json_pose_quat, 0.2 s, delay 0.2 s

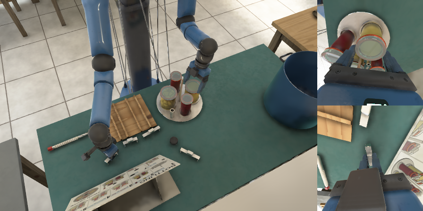R 537 -406 41, 0 1 -100, 90 43 0, 15. L 406 91 129, 7 -25 -97, 96 26 0, 82. Base. Camera 972 -371 1013, -50 24 -83, 44 90 0
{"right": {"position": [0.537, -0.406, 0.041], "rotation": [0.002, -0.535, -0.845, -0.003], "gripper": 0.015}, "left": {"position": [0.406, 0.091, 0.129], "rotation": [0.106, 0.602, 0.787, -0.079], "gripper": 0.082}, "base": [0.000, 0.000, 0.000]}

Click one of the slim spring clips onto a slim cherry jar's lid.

{"right": {"gripper": 0.000}, "left": {"rotation": [0.105, 0.605, 0.785, -0.080], "gripper": 0.094}}
